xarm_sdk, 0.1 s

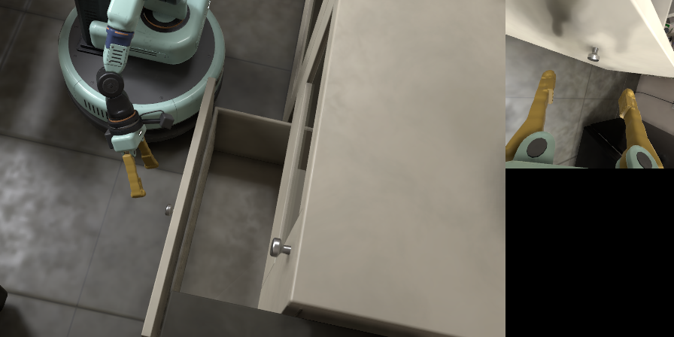R 117 -411 309, 40 -49 -77, -1 -85 53, 99. Camera 307 -927 1549, 2 43 -90, 98 18 11
arm.set_servo_cartesian([117.3, -411.1, 308.9, 145.4, -20.1, 12.8])
arm.set_gripper_position(846)

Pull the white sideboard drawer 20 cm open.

finish()
